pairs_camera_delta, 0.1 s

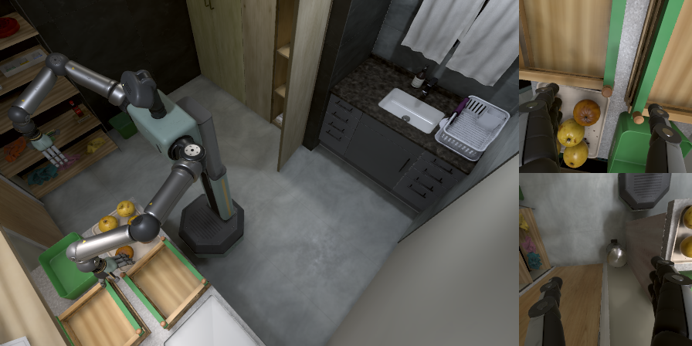R -1075 -98 1485, 0 53 85, 71 60 -37, 126, tips 0 -75 145, 23 74 147, 0 74 147, -23 74 147. L -657 456 1302, 4 47 88, -64 69 -34, 126, tips 0 75 146, 23 -75 146, 0 -73 147, -23 -74 146. Base. Camera 2427, 0 -53 -85

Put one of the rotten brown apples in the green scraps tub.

L: position x=-6 y=-9 z=+14 rotation rx=-0.5 ry=-0.3 rz=+0.2 grip=-4 thumb thumb_x=+0 thumb_y=-6 thumb_z=-1 index index_x=+0 index_y=+8 index_z=+0 middle middle_x=+0 middle_y=+6 middle_z=-1 ring ring_x=+0 ring_y=+8 ring_z=+0
